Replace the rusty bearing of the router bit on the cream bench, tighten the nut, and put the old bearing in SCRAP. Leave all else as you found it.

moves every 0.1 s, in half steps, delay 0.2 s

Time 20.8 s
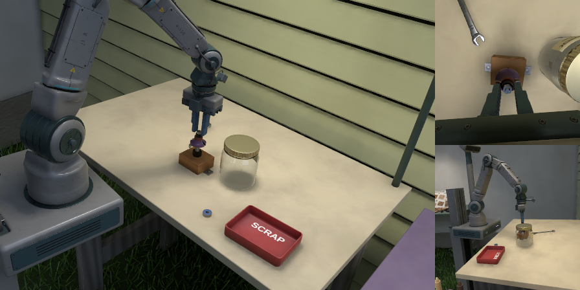C531 R504664528500600500571500430021e440551499

R500500500500510500500
hold
R500500500500500500478
hold
hold
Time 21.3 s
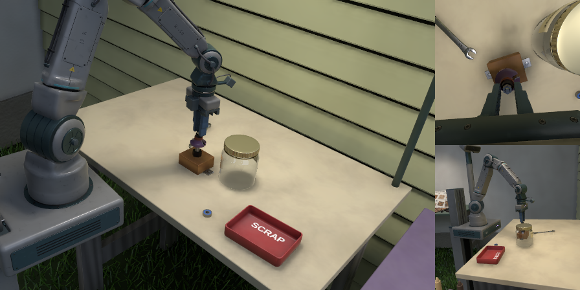C531 R503664528500600500557500418013e440551500

hold
R500500500500474500500
R500500500500430500500
R500500500500400500500
R501500498501390498500
R501500498501390498500
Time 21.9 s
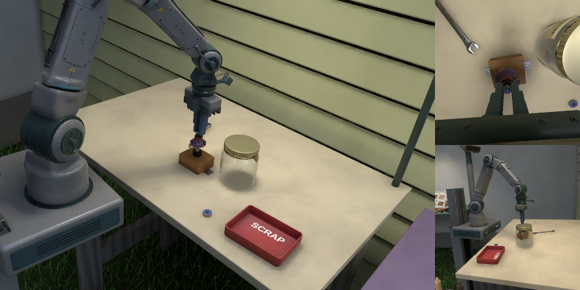C531 R503664528500600500582500442012e441551498

R501500498499390497500
R501500498499390497500
R501500498500390500500
R503500499500388500500
R503500499501388498500
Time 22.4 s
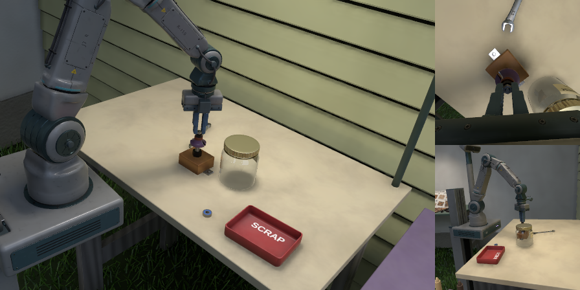C531 R503664528500600500591500541012e444550494

R503500499501390498500
R503498499501390498500
R503498499501388498500
R503498499501388498500
R502498501501390498500
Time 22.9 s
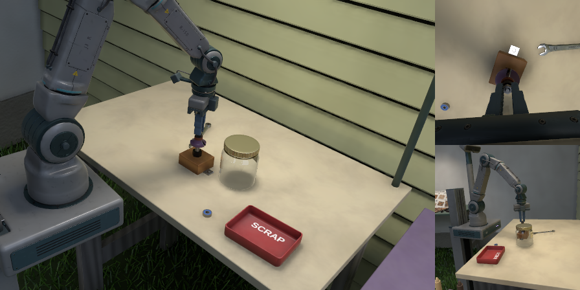C531 R503664528499600500509500600012e446550490

R502498501501390498500
R502498501501390498500
R502500501501390498500e513502482
R502500501501388498500
R502500501501388498500
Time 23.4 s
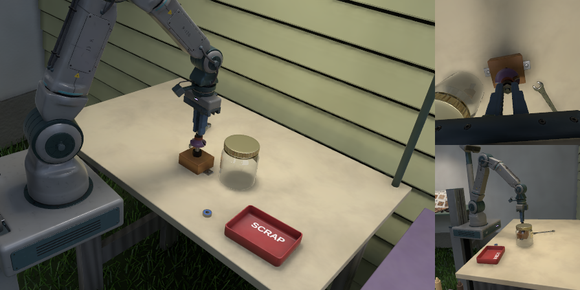C531 R503664528500600500419500558012e449550486

R502500501501390498500
R502500501500390500500
R502500501500388500500
R500500500501388498500
R499500502501390498500
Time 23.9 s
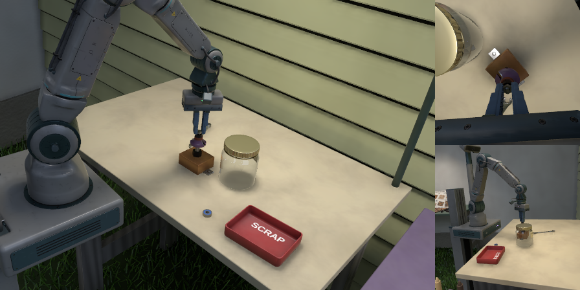C531 R503664528500600499409499458012e452551482

R499500502500390500500
R500500500500390500500
R500500500500388500500
R500500500500388500500
R498500499500390500500
